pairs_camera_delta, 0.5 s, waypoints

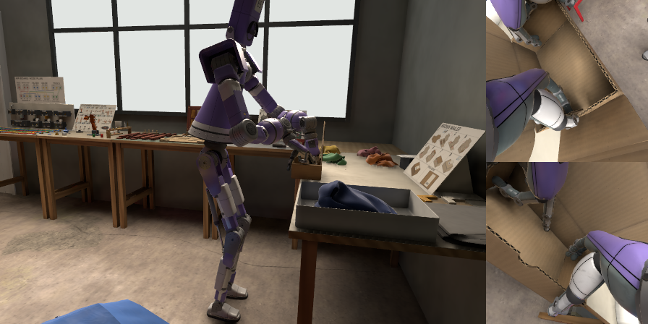R 269 34 1501, -11 99 -12, 96 8 -25, 90, tips 15 -7 124, 24 99 125, 9 97 125, -10 41 65. L 363 18 1660, 25 81 53, 5 -56 83, 52, tips 21 -35 124, 20 -47 116, 2 -157 98, -10 -38 58. Base. Camera 1165, 2 -98 -20

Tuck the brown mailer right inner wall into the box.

R: position x=+0 y=-9 z=+2 rotation rx=+2.2 ry=-1.5 rz=-0.9 grip=-3 thumb thumb_x=+0 thumb_y=+2 thumb_z=+0 index index_x=+0 index_y=-2 index_z=+0 middle middle_x=-3 middle_y=-1 middle_z=+0 ring ring_x=+0 ring_y=+0 ring_z=-1 | L: position x=-1 y=+7 z=+7 rotation rx=+3.0 ry=-0.1 rz=+0.5 grip=-15 thumb thumb_x=+0 thumb_y=-16 thumb_z=-5 index index_x=+0 index_y=+9 index_z=-5 middle middle_x=+4 middle_y=+8 middle_z=+10 ring ring_x=+0 ring_y=-1 ring_z=+0 | base forward=+0 left=+0 turn_left=+0.0
